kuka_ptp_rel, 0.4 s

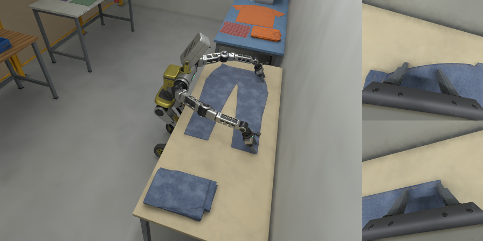R joints 98 36 -114 33 -67 48 -5, 709 -426 818, 59 -1 -80, -1 -100 0, 72. L joints 96 39 -107 32 -69 50 -11, 699 448 818, 60 -1 -80, -1 -100 1, 72. Torso joints 227. Base. Camera 482 -1662 2205, -18 67 -72, 95 30 4

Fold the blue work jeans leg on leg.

R: PTP_REL {A1 0.44, A2 0.31, A3 -0.58, A4 1.54, A5 -0.67, A6 -0.52, A7 1.38}
R: GRIP(54.1)
L: PTP_REL {A1 0.07, A2 0.16, A3 -0.25, A4 0.95, A5 -0.31, A6 -0.21, A7 1.04}
L: GRIP(54.4)
